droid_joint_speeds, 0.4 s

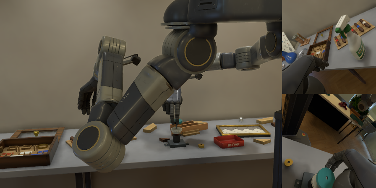R joints 28 75 -88 52 113 -92 -105, 508 -140 111, 0 -1 -100, -62 78 0, 45, tips 15 16 124, 23 76 125, 6 76 125, -10 40 60, -21 39 54. L joints 68 50 -64 125 42 -98 28, 429 259 225, 0 0 -100, -100 0 0, 96, tips 15 12 123, 21 -106 124, 4 -106 125, -13 -107 122, -28 -104 102. Torso joints 564. Base. Camera -469 762 487, 79 -58 -20, -60 -80 -3

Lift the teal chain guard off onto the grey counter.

[-0.14, 0.06, 0.07, 0.12, 0.04, 0.15, 0.41, 0.69, -0.004, 0.001, 0.002, 0.000, 0.000, 0.000, 0.000, 0.000, 0.000, -0.002, 0.002, -0.002, 0.000, 0.000, 0.000, 0.00, 0.00, 0.00, 0.00, 0.00, 0.00, 0.00, 0.00, 0.000, 0.000, 0.000, 0.000, 0.000, 0.000, 0.000, 0.000, 0.000, 0.000, 0.000, 0.000, 0.000, 0.000, 0.000, 0.000, 0.000, 0.000, 0.000]
